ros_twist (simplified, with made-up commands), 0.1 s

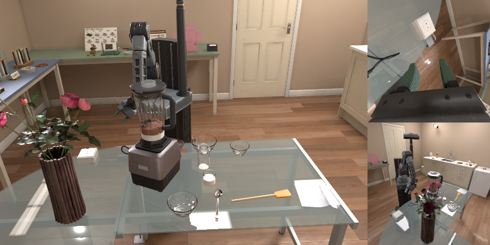R 403 38 228, 39 -57 -72, 16 -73 67, 46. Base. Camera 1434 1140 927, -75 -49 -45, -53 85 -3

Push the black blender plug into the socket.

twist: {linear: {x: -0.064, y: 0.146, z: -0.171}, angular: {x: 0.45, y: -0.03, z: 0.33}}
gripper: {position: 0.046}
cmd_vel: {linear: {x: 0.000, y: 0.000}, angular: {z: 0.00}}
